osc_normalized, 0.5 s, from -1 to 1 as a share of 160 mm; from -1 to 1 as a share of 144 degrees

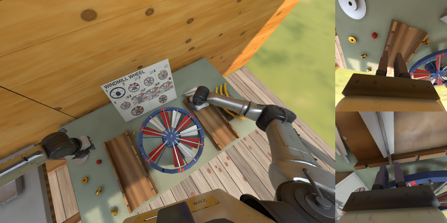R 471 -272 70, 0 1 -100, -96 -27 0, 18. L 352 353 195, 0 -1 -100, 39 -92 1, 18. Base. Head -15 69. Camera 214 -14 801, 35 -9 -93, -26 -97 0

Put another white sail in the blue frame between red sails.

[0.003, 0.000, -0.154, -0.003, 0.001, 0.003, 0.62, 0.000, 0.000, 0.000, 0.000, 0.000, 0.000, 0.62, 0.000, 0.000, 0.000, 0.000, 0.000]
